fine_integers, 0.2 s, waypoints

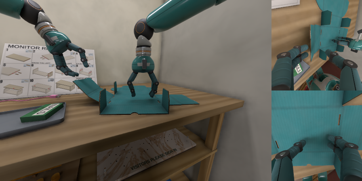R 563 -52 36, 2 0 -100, 0 -100 0, 59, tips 0 -39 147, 12 38 148, -12 37 148. L 583 210 137, 1 -57 -82, -5 -82 57, 46, tips 0 33 146, 12 -31 147, -12 -31 146. Base. Head -3 13. Camera 189 -4 134, 97 -5 -23, -5 -100 0
56331,-5152,3628,31392,12,354,5943,0,-3886,14730,1151,3807,14827,-1152,3726,14810,58299,21037,13710,25318,-529,334,4632,0,3253,14554,1151,-3099,14697,-1152,-3080,14643,0,0,0,-469,2286

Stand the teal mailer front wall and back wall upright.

56251,-6336,7186,31724,654,-391,12610,0,-7336,14625,1152,7102,14760,-1151,7263,14690,57810,19804,15213,25625,-580,419,7586,0,4743,14550,1151,-4504,14686,-1151,-4581,14638,-12,-6,-1,-474,2285
